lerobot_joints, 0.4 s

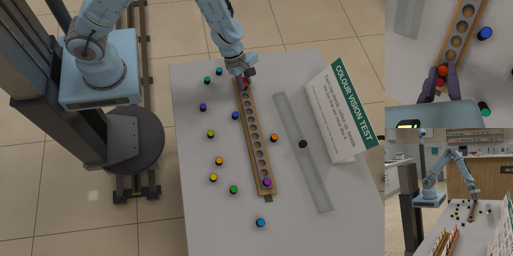R joints 8 35 -2 119 -90 27 -60, 548 -157 57, 29 -45 -84, -85 -53 0, 21. Torso joints 523. Base. Camera 320 -659 837, 4 42 -91, 99 -13 -2
{"j1.pos": 7.7, "j2.pos": 35.1, "j3.pos": -1.8, "j4.pos": 119.4, "j5.pos": -89.8, "j6.pos": 26.5, "j7.pos": -59.6, "grip.pos": 30, "t1.pos": 523.3, "forward.pos": 0.0, "left.pos": 0.0, "turn_left.pos": 0.0}

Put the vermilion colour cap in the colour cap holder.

{"j1.pos": 6.7, "j2.pos": 37.3, "j3.pos": -3.0, "j4.pos": 119.7, "j5.pos": -95.1, "j6.pos": 25.7, "j7.pos": -53.0, "grip.pos": 0, "t1.pos": 523.3, "forward.pos": 0.0, "left.pos": 0.2, "turn_left.pos": 0.0}
